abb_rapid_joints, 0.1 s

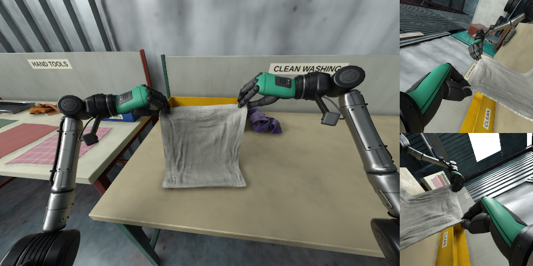R joints 60 29 -15 95 96 -73 -63, 585 -85 1081, 46 55 -70, -12 82 56, 0, tips 14 39 125, 19 51 126, 4 50 127, -13 47 122, -28 49 109. L joints 41 24 7 108 91 -74 -60, 559 160 1062, 57 -56 -61, -3 72 -69, 0, tips 12 -36 126, 17 -50 125, 4 -50 126, -13 -47 121, -28 -49 109. Torso joints 190. Base. Head 6 24. Camera 178 9 1253, 81 9 -58, 10 -100 -2
T_ROB_R: MoveAbsJ [60.2,28.9,-15.5,94.7,96.2,-72.7,-62.7], vmax, fine, tool0;
T_ROB_R: g_MoveTo 0.0;
T_ROB_R: Set_thumb [13.7,38.8,125.1];
T_ROB_R: Set_index [19.0,51.1,125.7];
T_ROB_R: Set_middle [4.1,50.1,126.5];
T_ROB_R: Set_ring [-12.6,46.9,121.8];
T_ROB_R: Set_little [-28.1,49.1,109.3];
T_ROB_L: MoveAbsJ [40.5,24.3,6.9,107.7,90.8,-74.0,-60.1], vmax, fine, tool0;
T_ROB_L: g_MoveTo 0.0;
T_ROB_L: Set_thumb [12.4,-35.6,125.9];
T_ROB_L: Set_index [17.0,-50.3,125.3];
T_ROB_L: Set_middle [4.0,-50.0,125.8];
T_ROB_L: Set_ring [-13.0,-47.2,121.2];
T_ROB_L: Set_little [-28.1,-49.4,109.1];
Set_torso [190.4];
Set_base [0.0,0.0,0.0];
Set_head [5.6,24.1];

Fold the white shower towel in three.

T_ROB_R: MoveAbsJ [59.9,28.5,-17.3,92.7,93.1,-71.0,-61.5], vmax, fine, tool0;
T_ROB_R: Set_thumb [17.5,63.1,115.4];
T_ROB_R: Set_index [19.4,36.9,119.8];
T_ROB_R: Set_middle [4.7,42.8,122.6];
T_ROB_R: Set_ring [-12.6,47.6,121.8];
T_ROB_R: Set_little [-28.0,49.4,109.3];
T_ROB_L: MoveAbsJ [39.5,24.4,5.4,106.8,86.9,-71.8,-58.1], vmax, fine, tool0;
T_ROB_L: Set_thumb [17.4,-62.7,115.7];
T_ROB_L: Set_index [19.2,-36.7,120.1];
T_ROB_L: Set_middle [4.6,-44.6,123.2];
T_ROB_L: Set_ring [-13.0,-47.1,121.1];
T_ROB_L: Set_little [-28.0,-49.4,109.1];
Set_base [0.0,0.1,0.0];
